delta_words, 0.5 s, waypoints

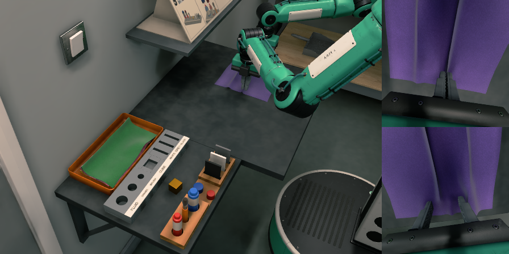R 303 937 1378, 1 100 1, -89 1 45, 53. L 225 938 1206, 0 100 0, 89 0 -46, 2. Base. Camera 947, 1 69 72, 100 -2 0

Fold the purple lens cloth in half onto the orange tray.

R down 5 L right 0 close 1 B500500500
